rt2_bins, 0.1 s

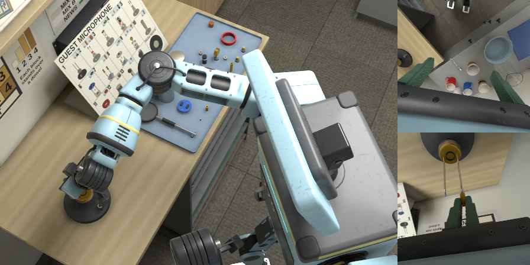R 603 -266 220, 43 -43 -79, 70 72 -1, 8. L 336 144 454, 0 0 -100, 0 100 0, 110. Base. Camera 388 359 1464, -12 -48 -87, -97 24 1

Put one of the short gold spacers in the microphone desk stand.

0 128 128 123 128 128 128 255 128 128 128 128 128 128 0 128 128 128
